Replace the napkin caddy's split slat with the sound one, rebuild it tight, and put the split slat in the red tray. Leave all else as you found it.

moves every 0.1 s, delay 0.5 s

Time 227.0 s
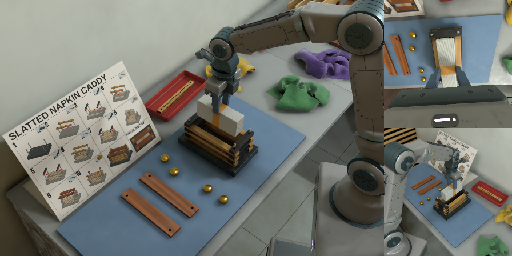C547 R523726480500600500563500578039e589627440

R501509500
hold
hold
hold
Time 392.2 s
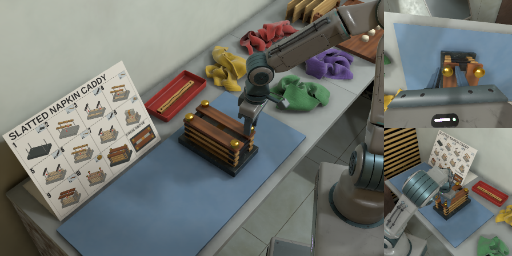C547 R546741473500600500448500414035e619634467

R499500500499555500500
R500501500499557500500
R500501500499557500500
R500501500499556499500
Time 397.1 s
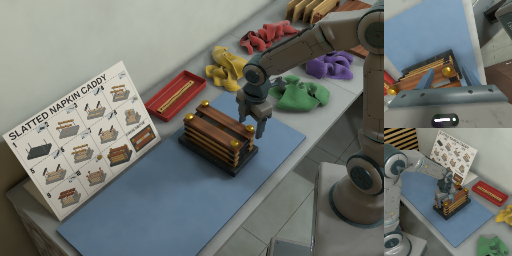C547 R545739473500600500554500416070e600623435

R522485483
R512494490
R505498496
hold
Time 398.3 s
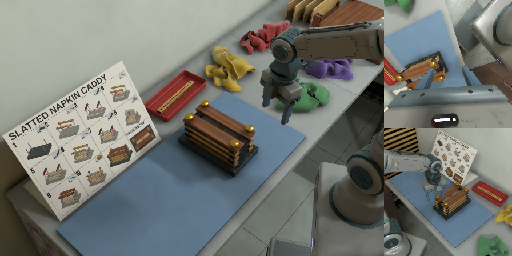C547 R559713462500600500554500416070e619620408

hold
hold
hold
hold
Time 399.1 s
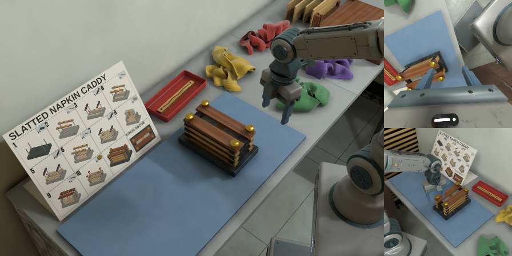C547 R559713462500600500554500416070e619620408

done
